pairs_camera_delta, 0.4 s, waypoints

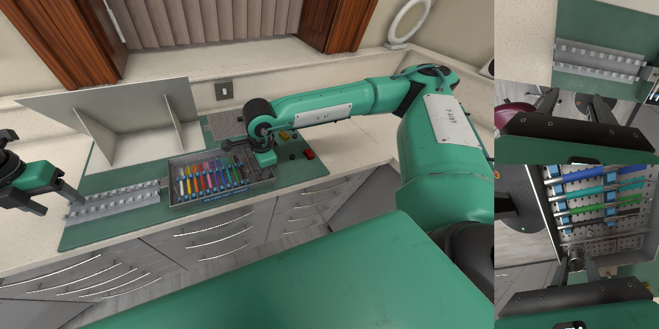R 52 20 570, 12 60 79, -31 -73 60, 30. L -434 95 410, 0 63 78, 95 -24 20, 68. Base. Camera 510, 0 -63 -77

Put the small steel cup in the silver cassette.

R: position x=-1 y=+7 z=+9 grip=-30 | L: position x=+0 y=+0 z=+0 | base forward=+0 left=+0 turn_left=+0.0
